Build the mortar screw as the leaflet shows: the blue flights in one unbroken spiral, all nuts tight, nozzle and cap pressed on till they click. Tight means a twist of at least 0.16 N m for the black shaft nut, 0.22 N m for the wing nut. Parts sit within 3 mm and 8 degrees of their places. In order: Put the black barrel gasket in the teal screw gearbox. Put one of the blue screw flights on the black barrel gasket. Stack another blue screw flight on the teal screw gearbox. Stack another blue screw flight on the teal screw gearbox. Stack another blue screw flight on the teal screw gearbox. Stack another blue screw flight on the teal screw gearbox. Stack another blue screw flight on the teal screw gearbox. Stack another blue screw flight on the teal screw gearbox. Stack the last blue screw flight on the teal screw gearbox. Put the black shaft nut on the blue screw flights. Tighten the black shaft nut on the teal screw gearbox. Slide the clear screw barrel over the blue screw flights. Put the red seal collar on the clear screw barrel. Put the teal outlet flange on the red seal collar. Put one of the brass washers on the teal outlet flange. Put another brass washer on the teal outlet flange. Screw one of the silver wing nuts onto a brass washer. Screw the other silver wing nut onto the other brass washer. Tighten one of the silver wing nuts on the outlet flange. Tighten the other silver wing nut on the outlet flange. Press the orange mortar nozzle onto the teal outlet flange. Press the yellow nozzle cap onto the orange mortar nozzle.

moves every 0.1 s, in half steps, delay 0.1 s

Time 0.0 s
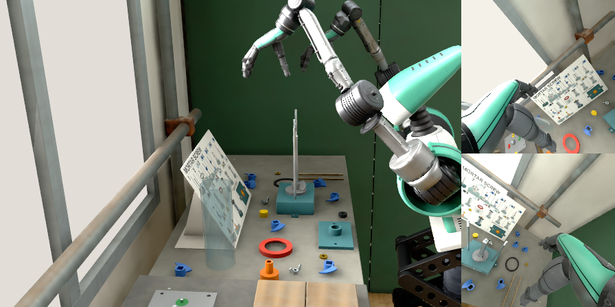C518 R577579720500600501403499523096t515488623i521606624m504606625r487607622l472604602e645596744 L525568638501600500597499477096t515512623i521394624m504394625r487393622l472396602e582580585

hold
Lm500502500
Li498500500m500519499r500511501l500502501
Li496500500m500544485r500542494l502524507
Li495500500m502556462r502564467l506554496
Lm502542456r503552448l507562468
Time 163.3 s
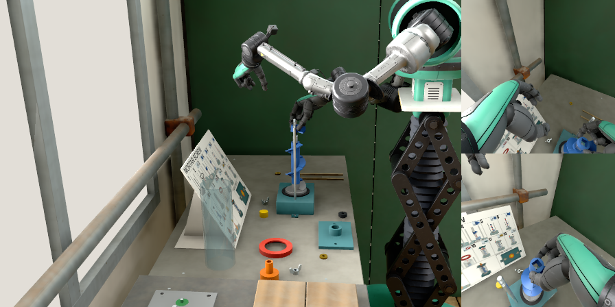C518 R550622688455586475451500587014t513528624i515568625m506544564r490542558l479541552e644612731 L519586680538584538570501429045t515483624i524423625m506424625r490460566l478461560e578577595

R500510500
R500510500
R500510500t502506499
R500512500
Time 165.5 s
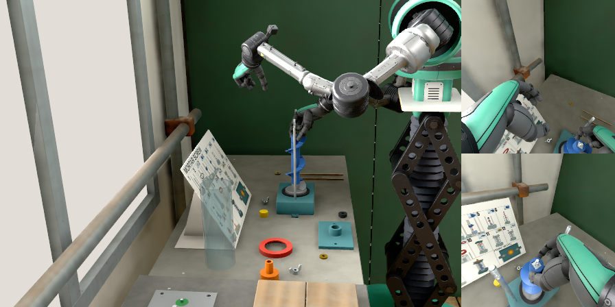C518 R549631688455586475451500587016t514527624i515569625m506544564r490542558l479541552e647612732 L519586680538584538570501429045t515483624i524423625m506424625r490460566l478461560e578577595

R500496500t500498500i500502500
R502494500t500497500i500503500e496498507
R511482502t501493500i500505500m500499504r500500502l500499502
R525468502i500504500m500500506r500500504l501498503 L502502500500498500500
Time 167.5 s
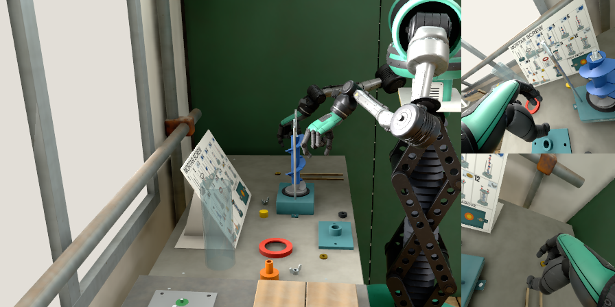C518 R547657743497599486410503543026t515518624i515575625m506543574r490540566l479539559e652601769 L567640653497600498597503525045t515483624i524423625m506424625r490460566l479461560e616595576

R464592584516500498500 L561612517483474490500
R467590579514504499500 L557614518485476489500
R473584568512506499500 L552612519486478491500e524540566
R478576556511508502500 L544606521488480491500e519532565
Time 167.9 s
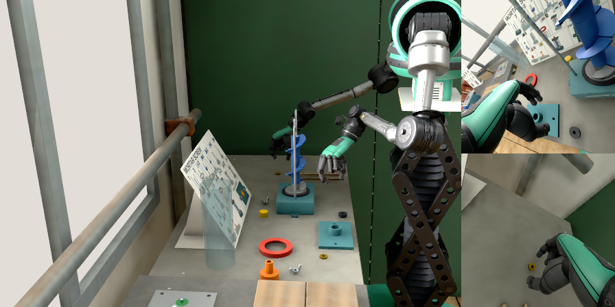C518 R540676760499600495410501543026t515518624i515575625m506543574r490540566l479539559e645600767 L580663655505599486591501542045t515483624i524423625m506424625r490460566l479461560e623605589

R486564536509508502500 L533594519490484492500e516526560
R492548520 L526578515494488493500e513518548
R496528507 L517558510497492497500e508510533
L509538504500494498500
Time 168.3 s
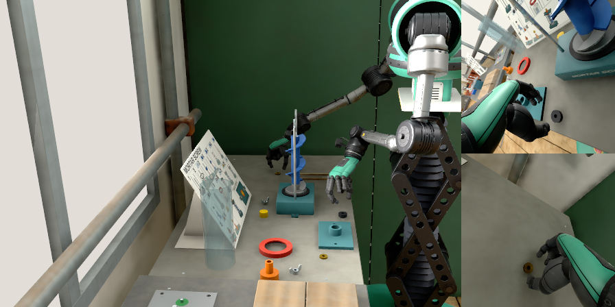C518 R537688767499600499412499547026t515518624i515575625m506543574r490540566l479539559e637602762 L587681658512597480586500551045t515483624i524423625m506424625r490460566l479461560e627610601

L504520501500498500500
R502500500 L502508500
hold
hold
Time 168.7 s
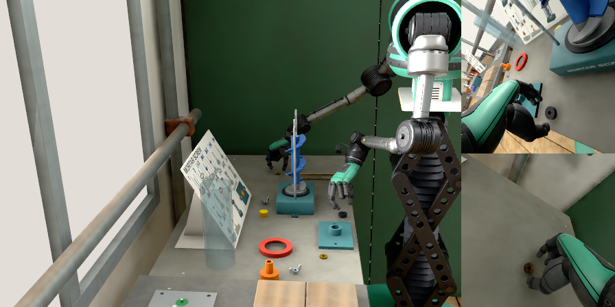C518 R537688767498600500412498547026t515518624i515575625m506543574r490540566l479539559e636602761 L588685659512597480585500553045t515483624i524423625m506424625r490460566l479461560e627611604

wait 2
L498506500
L498516500
L498528500
L500536500
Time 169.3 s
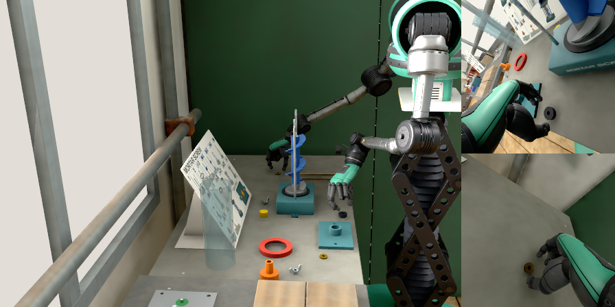C518 R537688767498600500412498547026t515518624i515575625m506543574r490540566l479539559e636602761 L588687659512597480585500553045t515483624i524423625m506424625r490460566l479461560e628612605

L500534500
L500524500
L500512500
hold
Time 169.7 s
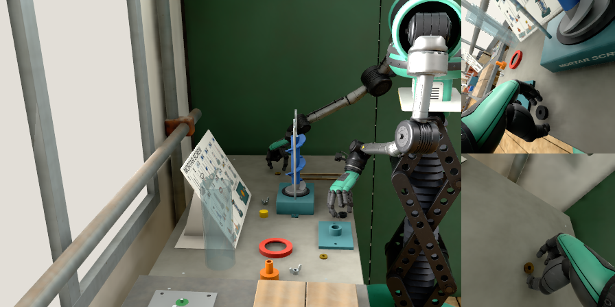C518 R537688767498600500412498547026t515518624i515575625m506543574r490540566l479539559e636602761 L588693659512597480585500553045t515483624i524423625m506424625r490460566l479461560e628612607

hold
Lt500495500i500505500m500505500
hold
Lt500495500m500505500
Lt500496500i500505500m500505500
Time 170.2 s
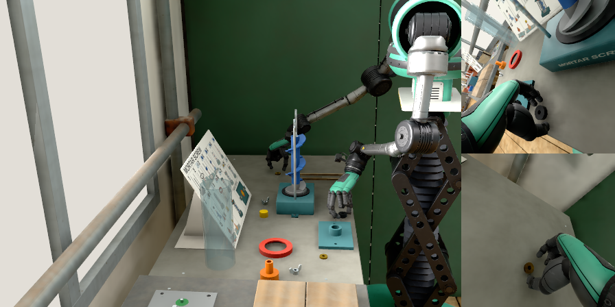C518 R537688767498600500412498547026t515518624i515575625m506543574r490540566l479539559e636602761 L588693659512597480585500553038t515480624i524426625m506427625r490460566l479461560e628612607

Lt500496500i500505500m500505500
Lt500496500i500505500m500505500
Lt500496500i500505500m500505500
Lt500496500i500505500m500505500
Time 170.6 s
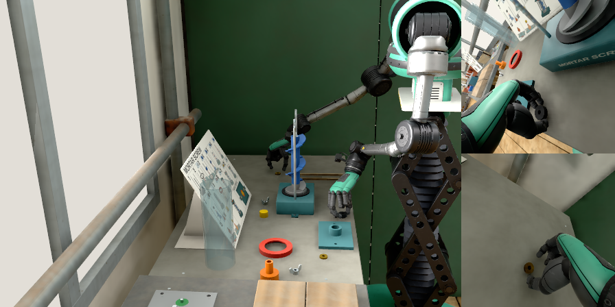C518 R537688767498600500412498547026t515518624i515575625m506543574r490540566l479539559e636602761 L588693659512597480585500553029t515475624i524431625m506433625r490460566l479461560e628612607

Lt500501500i500505500m500501500
Lt500501500i500506500
Li500506500
Li500506500
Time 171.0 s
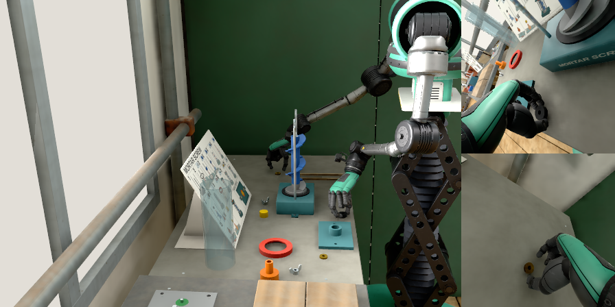C518 R537688767498600500412498547026t515518624i515575625m506543574r490540566l479539559e636602761 L588693659512597480585500553026t515476625i524436626m506435626r490460566l479461560e628612607

Lt500494499i500502499m500503499r500500499l500500499
Lt501489497i499503498m500505498r500500497l500500497
Lt501485497i499505498m500506498l501500497
Lt501487497i499506498r500500497
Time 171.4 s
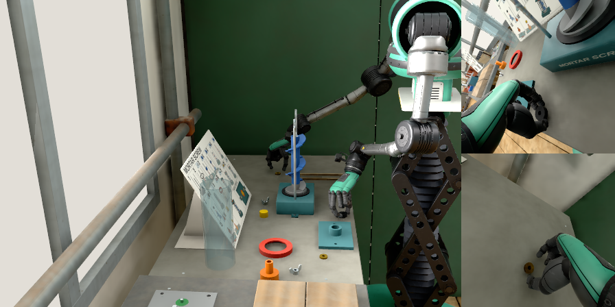C518 R537688767498600500412498547026t515518624i515575625m506543574r490540566l479539559e636602761 L588693658512597480585500553024t515475624i524437626m506436625r490460565l478461559e628612607

Lt501490498m500505498r500500497l501499497
Lt501489497m500506498r500500497
Lr500500497
Lr500500497l500500498
Ll500500498
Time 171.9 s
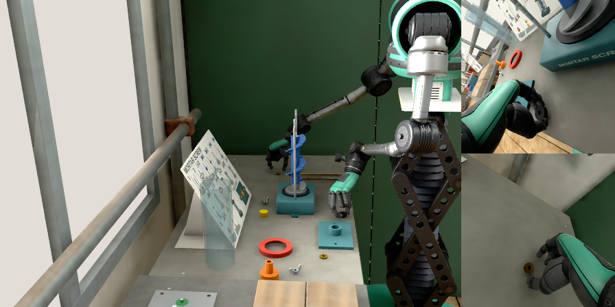C518 R537688767498600500412498547026t515518624i515575625m506543574r490540566l479539559e636602761 L588693659512597480585500553022t515474624i524437625m506436625r490460560l479460555e628612607

L500490500r500499497l500499498
L500470500
L495442505500502500500t501490498m500505498l500499498
L489418513500504500500t501492499i499504499m500504499r500499499e486494483
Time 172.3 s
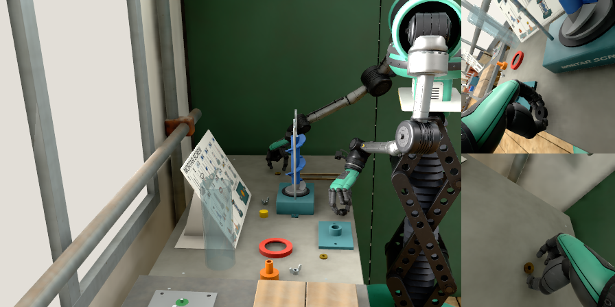C518 R537688767498600500412498547026t515518624i515575625m506543574r490540566l479539559e636602761 L588690659512597480585500552022t515474624i524437625m506436625r490459557l479459552e628612606

L478400521500508500500t501491498l500499499e476494487
L470386531500512500500t501489497i499505498m500505498r499499499e469496499
L465380537500514500500t501488497i499506498r499499499e463496511
L464378539498514500500r499499499e457496520
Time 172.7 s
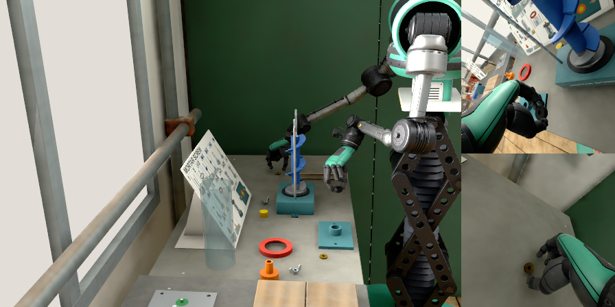C518 R537688767498600500412498547026t515518624i515575625m506543574r490540566l479539559e636602761 L583668664511597480588500547023t515474624i524437625m507436625r490458556l478458551e624611604

L460380542498516500500m499506498r500499499e480504537
L459382544500520500500e523516562
L459382542500522498500e543518578
L458382539498524500500e532512587
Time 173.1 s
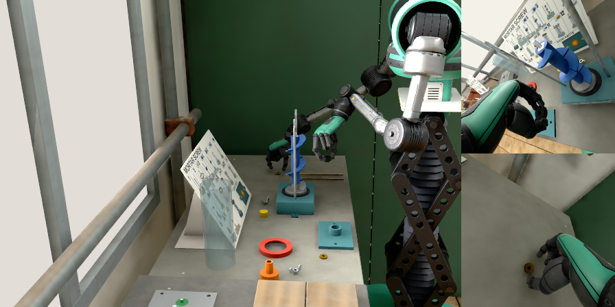C518 R537688767498600500412498547026t515518624i515575625m506543574r490540566l479539559e636602761 L574641674509597479594499533022t515474624i524437625m506436625r490457556l478458551e624613615

L451386538499530502500e496502573
L441392538500542502500
L436412533500556500500
L436446527500568500500
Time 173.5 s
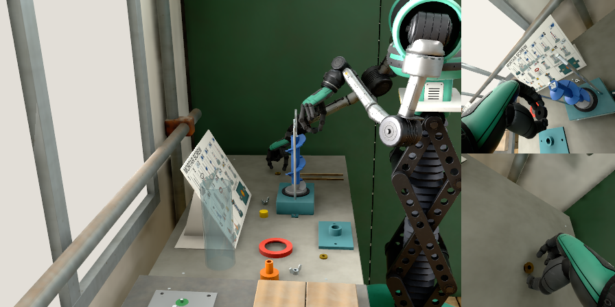C518 R537688767498600500412498547026t515518624i515575625m506543574r490540566l479539559e636602761 L562620682502597477600499505022t515474624i524437625m506436625r490457556l478458551e618612626

L442480524500568502500
L451500530500560502500
L466514530500542502500e474490477
L482528521502522500500e479490470
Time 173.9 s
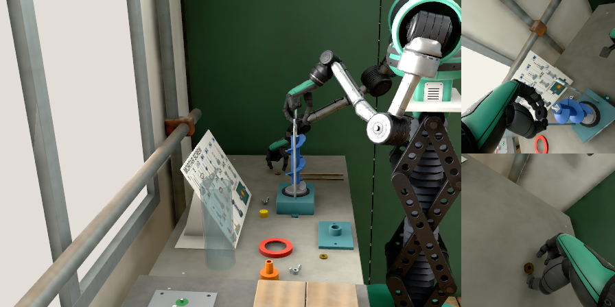C518 R537688767498600500412498547026t515518624i515575625m506543574r490540566l479539559e636602761 L553617687493597477594499467022t515474624i524437625m506436625r490457556l478458551e612610623

L494530510502508500500e485494471
hold
Lt500490498i499505499m500505498
Lt500492498i499504499m500504498
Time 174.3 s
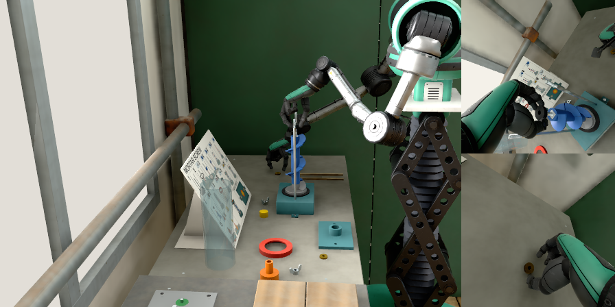C518 R537688767498600500412498547026t515518624i515575625m506543574r490540566l479539559e636602761 L551622689492597478592499461022t515474624i524437625m506436625r490457556l478458551e608608619

hold
L500502500
L500506500i500504499
L500508500
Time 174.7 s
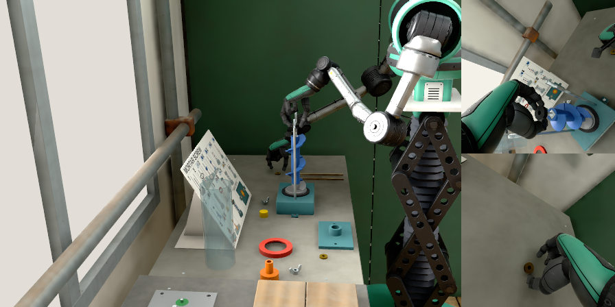C518 R537688767498600500412498547026t515518624i515575625m506543574r490540566l479539559e636602761 L551622689492597479592499461023t515474624i523437625m506436625r490457556l478458551e608608618

L500508500
L500508500
L500508500
L500510500
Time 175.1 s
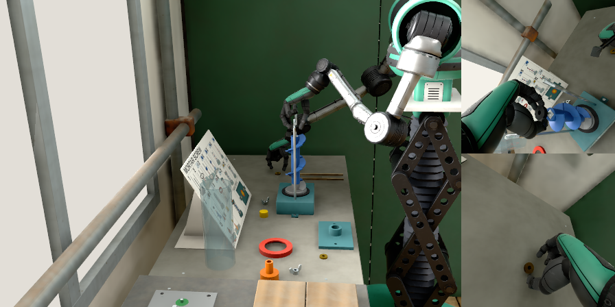C518 R537688767498600500412498547026t515518624i515575625m506543574r490540566l479539559e636602761 L551624689492597479592499461023t515474624i524437625m506436625r490457556l478458551e609609618

L502510500
L501510498
L500508500
L500508500
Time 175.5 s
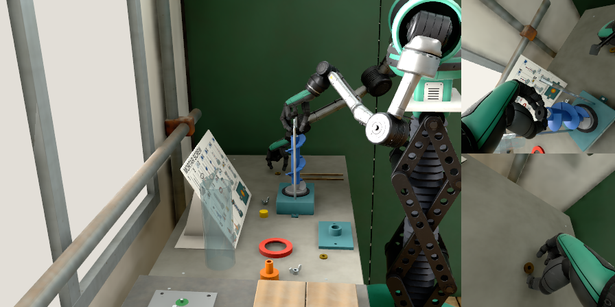C518 R537688767498600500412498547026t515518624i515575625m506543574r490540566l479539559e636602761 L551626689492597479592499461023t515474624i524437625m506436625r490457556l478458551e610609617

L500508500
L500506500
L500504500
hold
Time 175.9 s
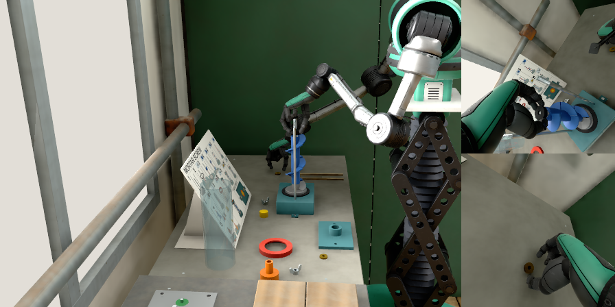C518 R537688767498600500412498547026t515518624i515575625m506543574r490540566l479539559e636602761 L551628689492597479592499461023t515474624i524437625m506436625r490457556l478458551e610609617

hold
L501500498500524500500t501488497i499506498m500505498
L501500498500554500500t501486497i499507498m500506498
L503500495500586500500t501485497
L503500495500608500500
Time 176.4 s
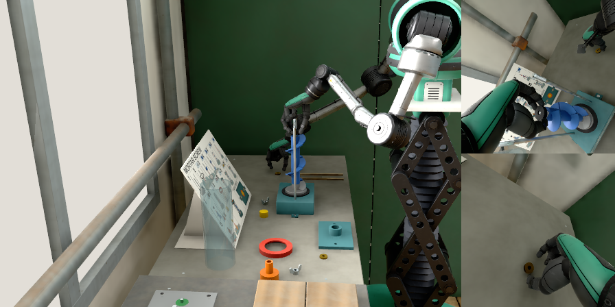C518 R537688767498600500412498547026t515518624i515575625m506543574r490540566l479539559e636602761 L551628689486597482574499433022t515474624i524437625m506436625r490457556l478458551e608607608

L503500493500622500500m500506498
L501502494501624498500
L499502494501624498500
L498502492501624498500e440454491
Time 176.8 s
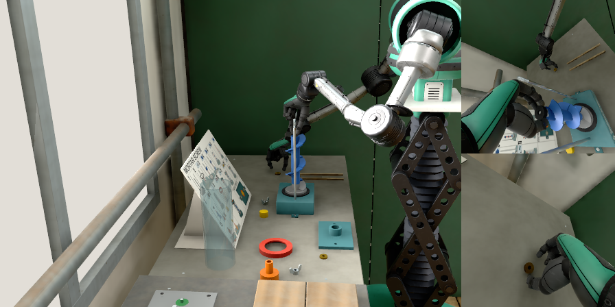C518 R537688767498600500412498547026t515518624i515575625m506543574r490540566l479539559e636602761 L552628688478598499497498400022t515474624i524437625m506436625r490457556l478458551e597596593

L496502493501624498500e440466526
L495502495501624498500
L493500497501624498500
L493502497500626498500
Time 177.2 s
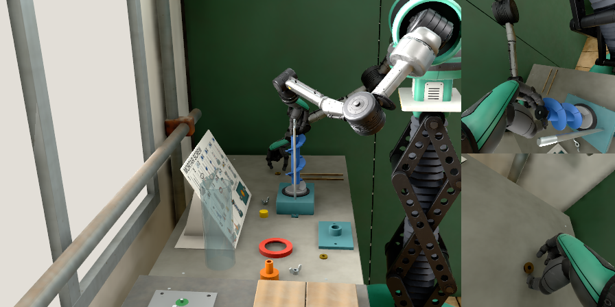C518 R537688767498600500412498547026t515518624i515575625m506543574r490540566l479539559e636602761 L551628688484598515429499430022t515473624i524437625m506436625r490457556l478458551e588591598

L494502499500626500500
L494500501500622500500e434432589
L497500503498600499500e442422571
L496500501498574499500t500489497i499506498m500505498e455428554
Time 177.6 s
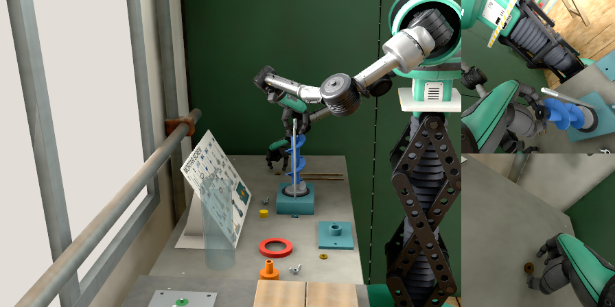C518 R537688767498600500412498547026t515518624i515575625m506543574r490540566l479539559e636602761 L551628687502597522400500508022t516473625i524436625m506436625r490457556l478458551e575581615

L498500500498546500500t500496499i499502499m500502499
L498500500500522500500t500501500i500499500m500499500e486472518
L500500502500490500500t500502500i500499500m500499500
L502500500500458500500t499502500i500498500m500498500e499498461
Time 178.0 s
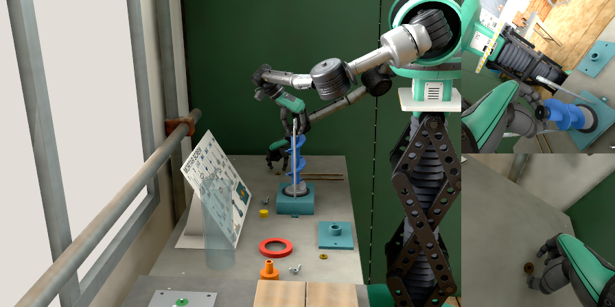C518 R537688767498600500412498547026t515518624i515575625m506543574r490540566l479539559e636602761 L551628688508598520406501534025t516474625i524435625m506435625r490457556l478458551e569571623

L504502499500424500500t499502500i500498500m500498500
L504500499500400500500t500505500i500493500m500494500r500501501l500501501
L504498501500386500500t500503500i500494500r500503503l500500503
L506498501502384500500m500496500r500500505l500501504e541514394
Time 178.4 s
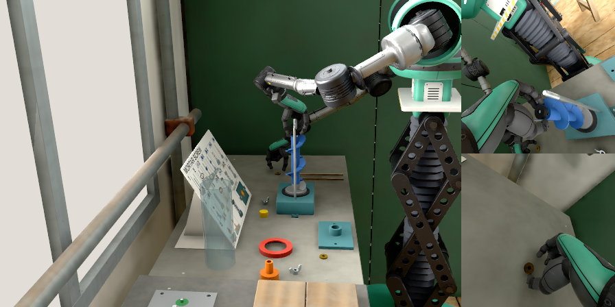C518 R537688767498600500412499547026t515518624i515575625m506543574r490540566l479539559e636602761 L551628688495598520402500478032t516478625i524430625m506431625r490458556l478458551e571573610

L506498501502384500500r500501504l501503504
L505498503502386500500t499500500r500500506l501502505
L503498505502392501500m500499500r500501505
L503498505502400501500r500500504
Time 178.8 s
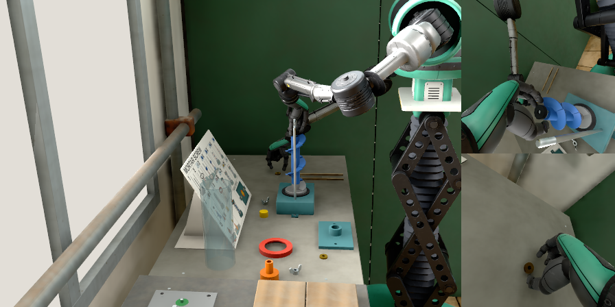C518 R537688767498600500412498547026t515518624i515575625m506543574r490540566l479539559e636602761 L551628688481598507457498410036t515479624i524427625m506428625r490460564l479461558e581575588

L503498505502402501500i499500500r500500502l500500502
L503500505502402501500
L501498506502398501500
L497498507500392502500
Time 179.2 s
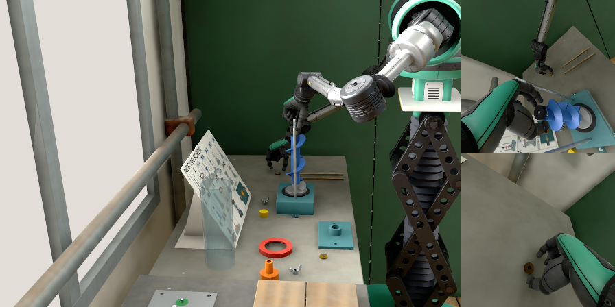C518 R537688767498600500412498547026t515518624i515575625m506543574r490540566l479539559e636602761 L552628688480598495516498401036t515479624i523427625m506427625r490460566l478461560e584577585

L496496507500386502500
L495496505500382502500
L495496503499382502500e504556604
L495498503499384502500
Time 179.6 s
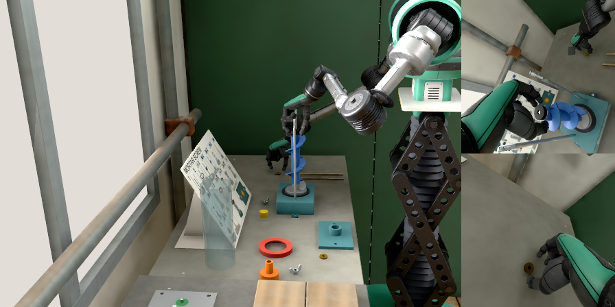C518 R537688767498600500412498547026t515518624i515575625m506543574r490540566l479539559e636602761 L551628688489598482582498443036t515479624i523427625m506427625r490460566l478461560e588590596

L497498503497398503500
L499498502496430501500
L500498500498460500500
L500498498499474502500
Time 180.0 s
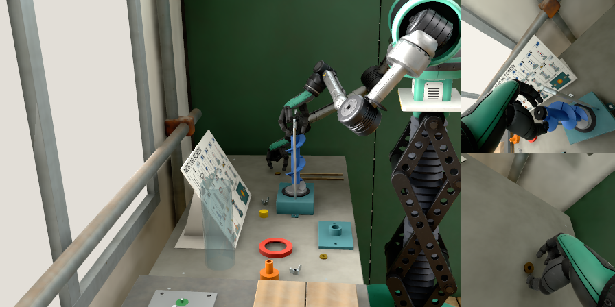C518 R537688767498600500412498547026t515518624i515575625m506543574r490540566l479539559e636602761 L551628689501597477600499500036t515479624i523427625m506427625r490460566l478461560e589597616

L500498498498478500500
L500496508500480500500e478480520
L503498514502482500500e423424503
L500500500500478500500e402390494
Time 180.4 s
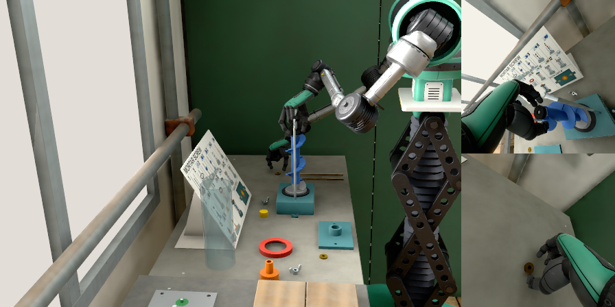C518 R537688767498600500412498547026t515518624i515575625m506543574r490540566l479539559e636602761 L551628690504598478599499515036t515479624i523427625m506427625r490460566l478461560e588596621

L495502487498474499500e426406501
L496500493500474498500e458436512
L500498498500474498500t500496500i500503500m500503500e468448522
L500496500500464498500t500494500i500505500m500504500e466438530
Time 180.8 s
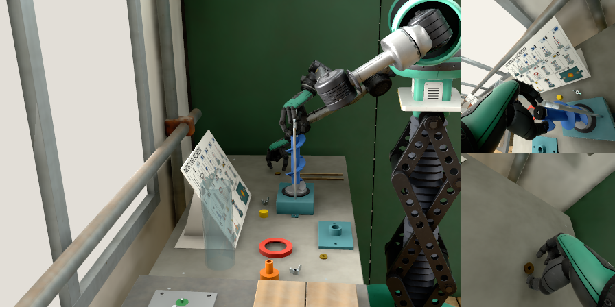C518 R537688767498600500412498547026t515518624i515575625m506543574r490540566l479539559e636602761 L551628689508597479594500534035t515478624i523428625m506428625r490460566l478461560e572576623

L500498500500456498500m500504500e472438537
L498498500500468500500t500495500i500505500m500504500
Lt500496500i500505500m500504500e494484512
Lt500496500i500505500m500499500
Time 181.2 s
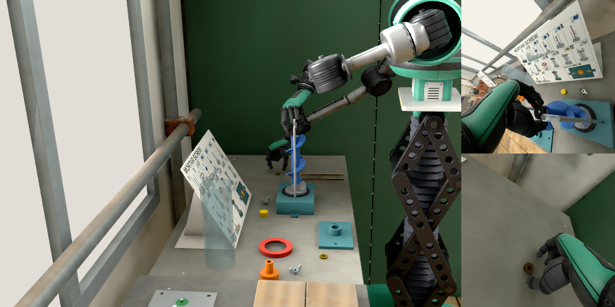C518 R537688767498600500412498547026t515518624i515575625m506543574r490540566l479539559e636602761 L551628689512597480585500553025t515473625i523433626m506432625r490460566l478461560e568568628

Lt500499500i500501500m500501500
L502500500500506500500t501493498i500503499m500503499r500500499l501500499
L501500498500526500500t501490497i499505498m500505498r500500497l501500497e489472486
L501500496500550500500t500492498m500504499
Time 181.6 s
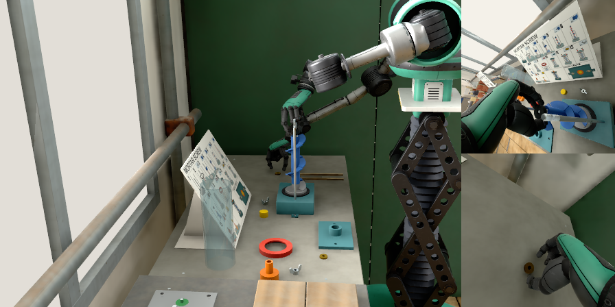C518 R537688767498600500412498547026t515518624i515575625m506543574r490540566l479539559e636602761 L551628689511597480586500550023t516471624i524434626m506432625r490460565l479461559e568567628

L501500496500582498500t500491498m500504499r500500497e485454446
L503500497500606498500t499490497r500500497l501500498
L503500497500618500500t500488497i500505499m500504499l501500498
L503500495500618500500t500486496r500500497l500500498
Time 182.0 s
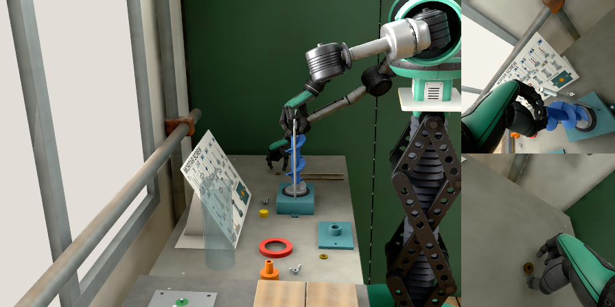C518 R537688767498600500412498547026t515518624i515575625m506543574r490540566l479539559e636602761 L551628689499597477600499492022t516471624i523435625m506433625r490460561l479461556e565559618

L503500495500618500500i499506499r500500497l500500498
L501500496502620500500m500504498l500500498e522456400
L501500494502622500500t499486496i499506498r500499497l500499498
L501500494502616500500l500499498e516438447
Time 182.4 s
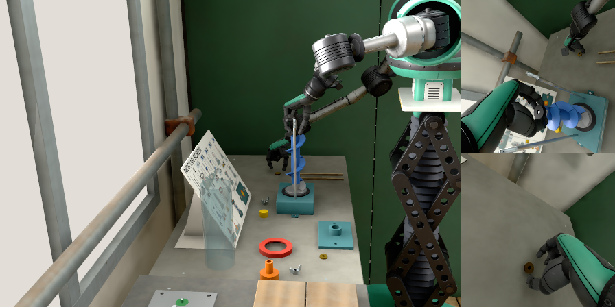C518 R537688767498600500412498547026t515518624i515575625m506543574r490540566l479539559e636602761 L552628688482597486551497414022t516471624i523435625m506433625r490460558l479460553e568548594

L499500496504594499500
L498500499504568499500t500491497i499504499m500504499
L496498499502542500500t501497500i500501500m500501500r500500501l500500501
L496498501t501500500i500499500m500499500
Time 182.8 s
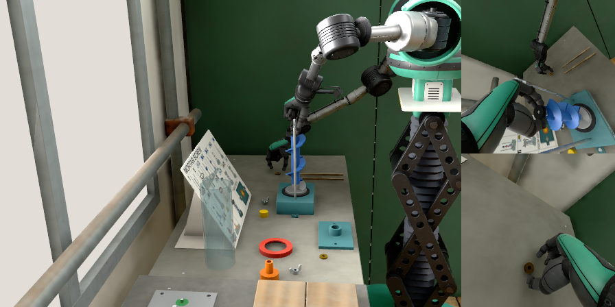C518 R537688767498600500412498547026t515518624i515575625m506543574r490540566l479539559e636602761 L551628688479598498504499400022t515471624i523435625m506433624r490459557l479460552e569538592

Re500500500 L499500502500486500500t500501500i500498500m500498500e504530489
L499502504500454500500t499501500i500498500m500497500
L497502503500420500500t499501499i500497500m500497500
L495498505500398502500t500505500i500495500m500496500r500501501l500501501e495570524
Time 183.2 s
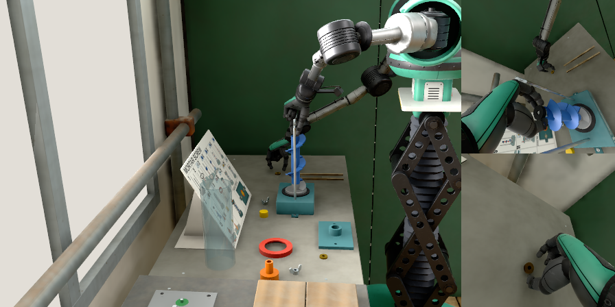C518 R537688767498600500412498547026t515518624i515575625m506543574r490540566l479539559e636602761 L551628688480598494521498402027t515474624i524433625m506431625r490459558l478460553e569542591

L496496507500386502500t500505500i500495500r500500502l501502503
L496496507500384502500r499499504e479548579
L495498505499384502500r499500504l501501503
L497498503499386502500m500500501r500500504e485538602
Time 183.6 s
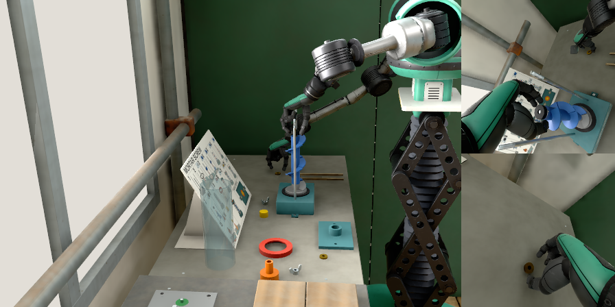C518 R537688767498600500412498547026t515518624i515575625m506543574r490540566l479539559e636602761 L551628688492598480589498455036t515478624i524428625m506427625r490459561l479462556e567557604

L497500503498386500500r500500503l500500502e491534603
L496500501498386500500r500500502
L498500500496386501500r500500502l500500501e501516594
L498500499496386501500l500500501e496478591
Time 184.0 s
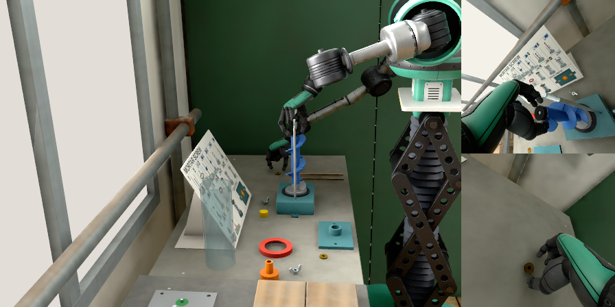C518 R537688767498600500412498547026t515518624i515575625m506543574r490540566l479539559e636602761 L551628688509597479594499533036t515479624i524428625m506428626r490459565l479462558e566563623

L496496499498386500500e495456583
L497496497498384499500r500500501l500499501e498454570
L497496497498384499500e501458559
L497498497498390500500t500497500i500503500m500504500e503464547
